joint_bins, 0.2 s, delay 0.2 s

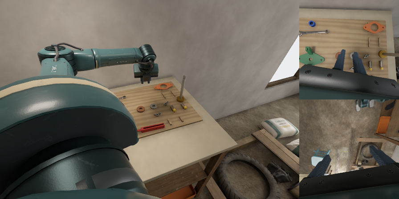R joints -4 119 20 109 122 -93 26, 357 -382 428, 0 0 -100, 0 100 0, 110. L joints 42 84 -51 91 -121 72 72, 438 608 197, 23 40 -89, 87 -50 0, 22. Torso joints 479. Base. Head 54 40. Camera 79 69 616, 45 62 -64, 81 -58 0

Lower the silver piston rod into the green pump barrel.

128 128 128 128 128 128 128 255 153 95 126 92 121 134 95 52 128 128 128 128 128 128
